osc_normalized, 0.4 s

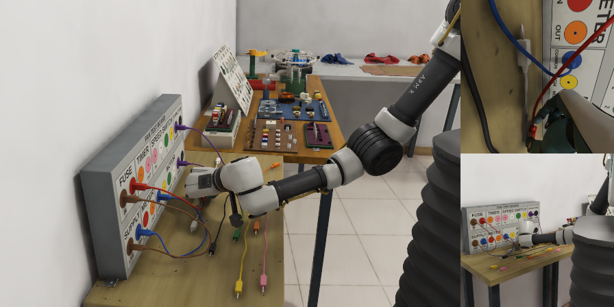R 468 -523 9, -29 -71 -64, 92 -38 0, 12, tips 15 28 124, 15 66 126, 6 43 74, -10 40 66, -21 39 60. Base. Camera 752 303 532, -37 -83 -42, -91 41 0

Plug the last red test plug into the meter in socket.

[0.001, -0.002, 0.005, 0.000, 0.000, 0.000, 0.88, -0.001, 0.024, 0.000, 0.002, -0.034, -0.001, 0.000, 0.000, 0.000, 0.000, 0.000, 0.000, 0.000, 0.000, 0.000, 0.000, 0.000, 0.000]
